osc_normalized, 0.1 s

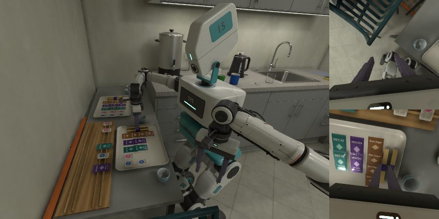R 353 -252 44, 0 0 -100, -25 -97 0, 19. L 263 308 167, 0 0 -100, 51 -86 0, 70. Base. Camera 616 592 650, -42 -77 -48, -89 46 5

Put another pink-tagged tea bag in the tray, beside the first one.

[0.128, -0.048, 0.021, 0.000, -0.004, 0.001, 0.18, 0.000, 0.000, 0.000, 0.000, 0.000, 0.000, -0.10, 0.000, 0.000, 0.000]
